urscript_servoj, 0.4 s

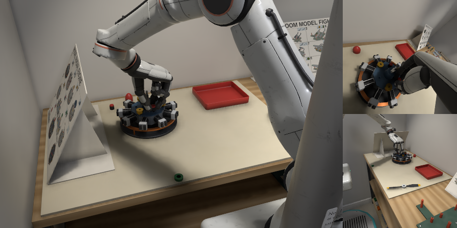R joints -29 32 88 -65 81 89, 661 175 107, 1 -3 -100, 45 -89 3, 6, tips 21 54 176, 34 79 178, 8 83 178, -14 61 79, -31 59 72. Torso joints 508. Base. Camera -247 370 628, 82 -24 -52, -29 -96 -2
servoj([-0.5121, 0.5571, 1.5430, -1.1431, 1.4146, 1.5522])
rq_move(244)
set_thumb([0.021, 0.054, 0.176])
set_index([0.034, 0.079, 0.178])
set_middle([0.008, 0.083, 0.178])
set_ring([-0.014, 0.061, 0.079])
set_little([-0.031, 0.059, 0.072])
set_torso([0.508])
set_base([0.000, 0.000, 0.0000])

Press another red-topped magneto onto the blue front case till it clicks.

servoj([-0.5109, 0.5541, 1.5361, -1.1418, 1.4221, 1.5370])
rq_move(255)
set_thumb([0.020, 0.066, 0.172])
set_index([0.033, 0.077, 0.177])
set_middle([0.008, 0.076, 0.175])
set_ring([-0.015, 0.061, 0.079])
set_little([-0.030, 0.059, 0.073])
set_base([0.000, 0.000, 0.0002])
